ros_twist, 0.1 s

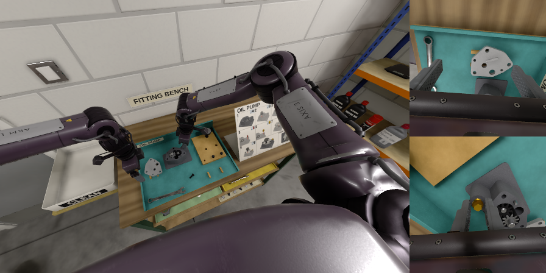R 552 -39 883, 6 14 -99, -92 39 0, 22. L 455 177 929, 0 -1 -100, 99 11 0, 110. Base. Camera 129 -20 1486, 58 -18 -79, -29 -96 0

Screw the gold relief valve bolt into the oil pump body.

right_twist: {linear: {x: 0.009, y: -0.001, z: 0.002}, angular: {x: 0.00, y: 0.00, z: 0.00}}
right_gripper: {position: 0.022}
left_twist: {linear: {x: 0.000, y: 0.000, z: 0.000}, angular: {x: 0.00, y: 0.00, z: 0.00}}
left_gripper: {position: 0.110}
cmd_vel: {linear: {x: 0.000, y: 0.000}, angular: {z: 0.00}}
